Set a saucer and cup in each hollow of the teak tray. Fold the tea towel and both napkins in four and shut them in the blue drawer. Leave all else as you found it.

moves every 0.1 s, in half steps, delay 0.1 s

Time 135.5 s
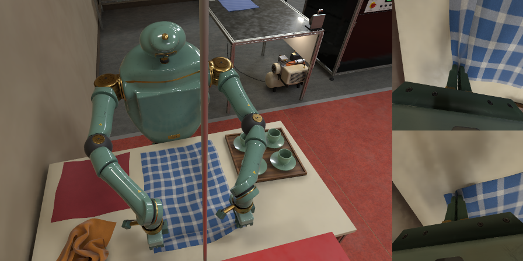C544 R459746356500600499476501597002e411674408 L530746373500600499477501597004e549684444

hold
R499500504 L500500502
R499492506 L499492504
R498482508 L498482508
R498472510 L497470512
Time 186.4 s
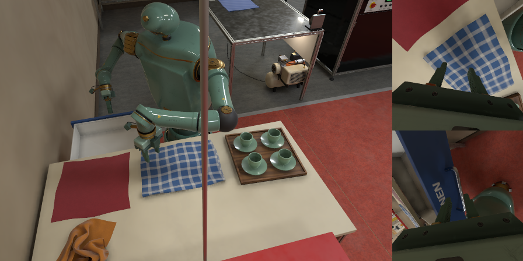C544 R367760557515579440481562577030e385690652 L447718435500600500562500579050e520667433

R486464490508498502500 L507502484498530501500
R486464490508500502500 L507502484500530500500
R485466488507500503500e478494490 L507502484500530500500
R487466487507500503505e483506487 L507502484500530500500
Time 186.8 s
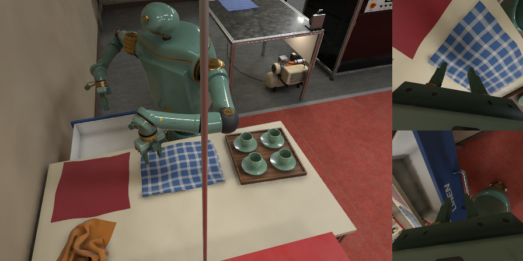C544 R364753555514583445480556580030e380688650 L448718432500600500578500562050e521669434

R488464484511498503500e471504483 L508502483500530500500
R487462480515496505505 L509502485500530500500
R487462475516496507500 L508504483500530500500
R490462473518496506505 L507502484500530500500
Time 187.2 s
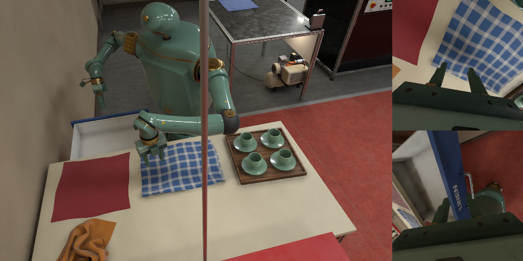C544 R361746552513586451478551583039e373688646 L450719429500600500589500545050e523671434

R490460473519494507500 L508504486500532500500
R490460473519494507504 L507504484499532503500
R490464473516494507500 L507504484499528503500
R491466475515496505500 L508504486500526500500
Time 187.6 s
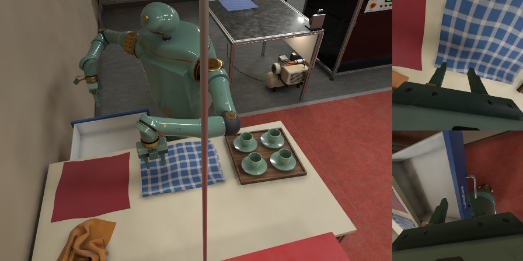C544 R359738546510593463473538588048e359679636 L451720425500600500597500523050e524673434

R494472483512496504500 L505502490500520500500
R494480487509498504500 L503502493500516500500
R497488492506498501500 L502500496
R499494498503498501503
